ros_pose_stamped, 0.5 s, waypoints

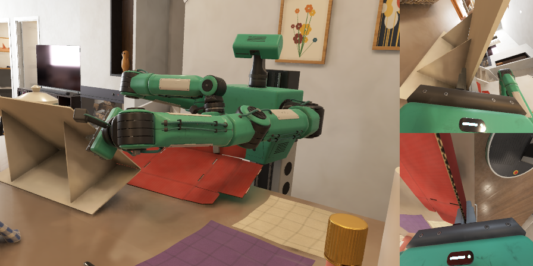R 415 117 1017, 9 25 -96, -96 -25 -15, 2. L 832 70 1100, -6 -96 -26, -61 -17 77, 3. Base. Camera 1220 814 1286, -70 -68 -20, -70 71 6
right_pose: {position: {x: 0.4155, y: 0.1171, z: 1.0172}, orientation: {x: -0.790, y: 0.598, z: 0.042, w: 0.127}}
right_gripper: {position: 0.0025}
left_pose: {position: {x: 0.8322, y: 0.0697, z: 1.0997}, orientation: {x: 0.744, y: -0.273, z: 0.176, w: 0.584}}
left_gripper: {position: 0.0029}
base: {forward: 0.0000, left: 0.0000, turn_left: 0.000}

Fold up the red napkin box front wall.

right_pose: {position: {x: 0.4134, y: 0.1170, z: 1.0164}, orientation: {x: -0.789, y: 0.599, z: 0.044, w: 0.126}}
right_gripper: {position: 0.0000}
left_pose: {position: {x: 0.8321, y: 0.0697, z: 1.0998}, orientation: {x: 0.745, y: -0.272, z: 0.174, w: 0.584}}
left_gripper: {position: 0.0000}
base: {forward: 0.0001, left: -0.0001, turn_left: 0.000}
